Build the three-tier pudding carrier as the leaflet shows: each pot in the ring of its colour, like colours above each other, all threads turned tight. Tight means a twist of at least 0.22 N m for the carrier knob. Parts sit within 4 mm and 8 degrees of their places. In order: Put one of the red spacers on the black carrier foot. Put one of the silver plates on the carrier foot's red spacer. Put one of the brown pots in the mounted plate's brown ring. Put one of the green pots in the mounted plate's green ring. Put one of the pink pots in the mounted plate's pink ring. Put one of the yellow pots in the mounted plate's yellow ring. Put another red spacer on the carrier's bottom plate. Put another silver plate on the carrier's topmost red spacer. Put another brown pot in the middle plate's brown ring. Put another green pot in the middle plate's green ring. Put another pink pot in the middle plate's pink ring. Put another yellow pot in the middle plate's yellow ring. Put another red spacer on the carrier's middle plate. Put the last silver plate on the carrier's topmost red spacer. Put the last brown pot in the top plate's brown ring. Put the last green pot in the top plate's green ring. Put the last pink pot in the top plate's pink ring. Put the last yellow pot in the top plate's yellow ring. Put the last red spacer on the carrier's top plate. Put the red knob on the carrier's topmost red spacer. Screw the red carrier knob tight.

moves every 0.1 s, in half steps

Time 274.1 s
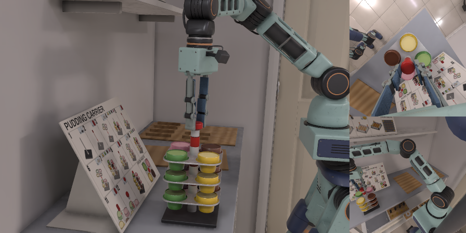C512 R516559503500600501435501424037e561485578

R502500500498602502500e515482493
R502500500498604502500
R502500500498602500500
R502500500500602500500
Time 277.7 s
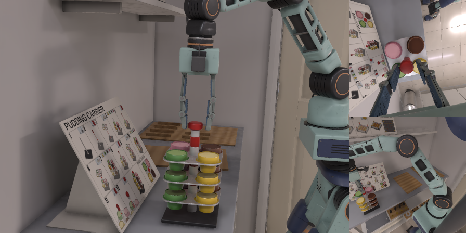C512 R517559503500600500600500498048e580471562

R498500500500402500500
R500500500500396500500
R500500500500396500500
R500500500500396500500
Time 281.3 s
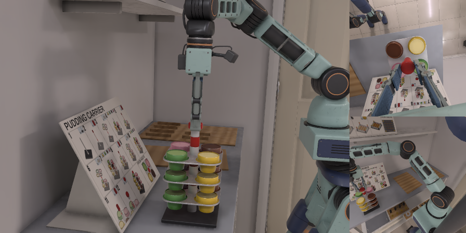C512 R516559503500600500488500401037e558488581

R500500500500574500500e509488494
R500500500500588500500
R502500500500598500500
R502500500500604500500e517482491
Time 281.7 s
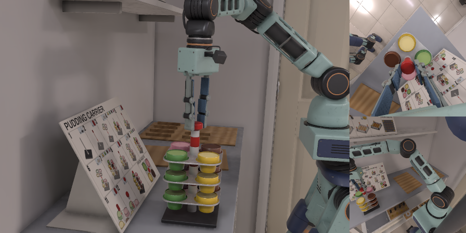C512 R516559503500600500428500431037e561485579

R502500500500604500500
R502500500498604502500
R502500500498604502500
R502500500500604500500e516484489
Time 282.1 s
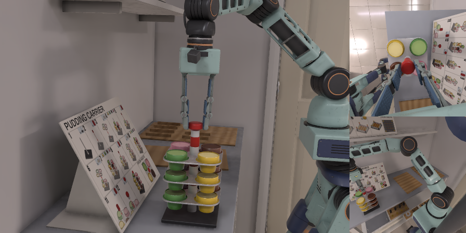C512 R516559503500600500400500503037e565480576

R502500498500604500500
R502500498500602500500
R502500498498602500500
R504500499498604500500
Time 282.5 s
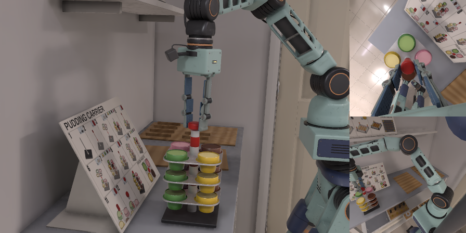C512 R516559504499600500432499573037e569477573

R504500497498604500500e514490487
R504500497500602498500
R504500497498602498500
R504500497498604500500
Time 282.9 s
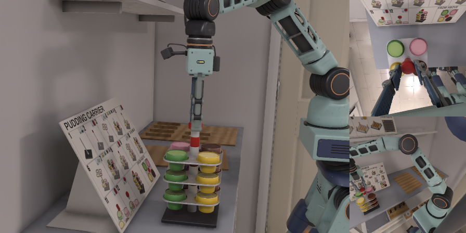C512 R516559504500600501504499600037e573475569

R504500497498602500500
R504500497498604500500
R504500497498602500500
R504500497498602500500e512494489
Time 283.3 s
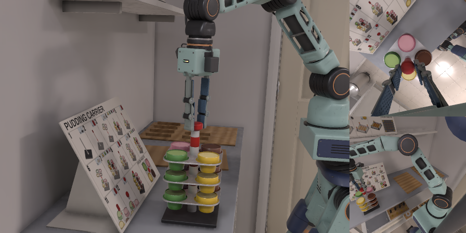C512 R516559504500600501573500568037e576473566

R504500497498604500500
R503498495498606500500
R505498495498596500500
R503498495498568500500
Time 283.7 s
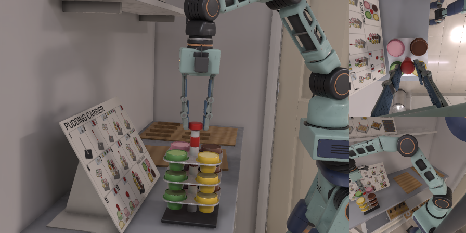C512 R516559503499600500600501502037e579471563

R500500500502466500500
hold
hold
hold
hold
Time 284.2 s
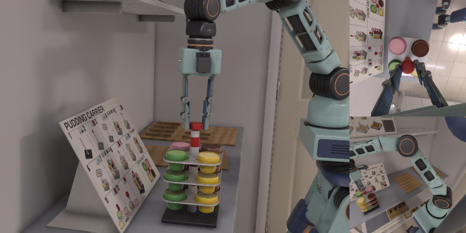C512 R516559503499600501597501523036e579472563

R500498502500508498500
R501498504500514500500
R500498502500512500500
hold
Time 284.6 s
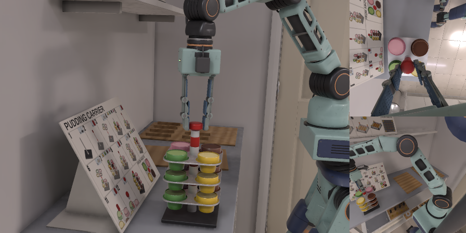C512 R516559503500600500599500517036e579472563

hold
R500498502500502500520
hold
R500498502
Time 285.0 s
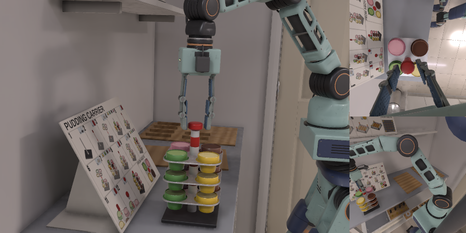C512 R516559504500600500599500516054e579472563

hold
hold
hold
R500492500
R500478500
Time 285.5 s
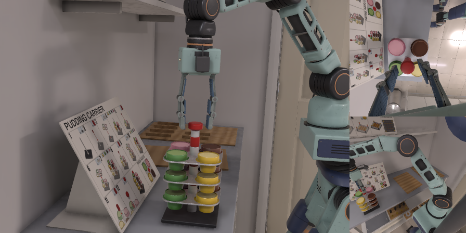C512 R516558504500600500599500516057e579472563

R506456497
R515436493
R536432485
R558444474
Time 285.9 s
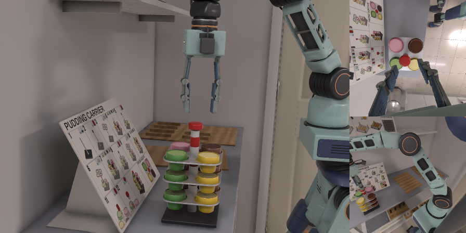C512 R520546502500600500599500516057e583469563

R570460470
R564470473
R549478478
R531484484
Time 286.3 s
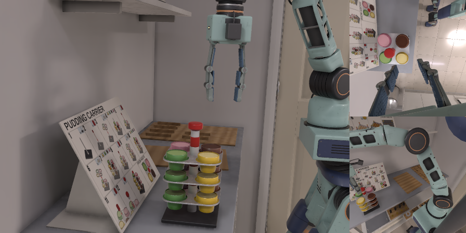C512 R533539496499600500599501516057e591464563

R518494490
R507498496
hold
hold
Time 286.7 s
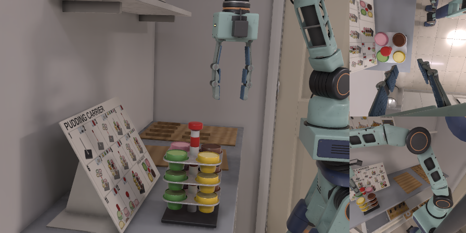C512 R536538495500600500599500516057e592463562

hold
hold
hold
hold
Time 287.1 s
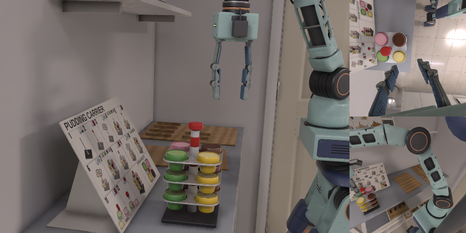C512 R536538495500600500599500516057e592464562

hold
hold
hold
hold
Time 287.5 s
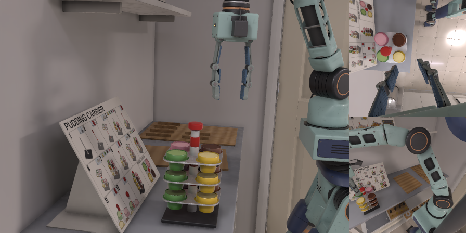C512 R536538495500600500599500516057e592464562

done
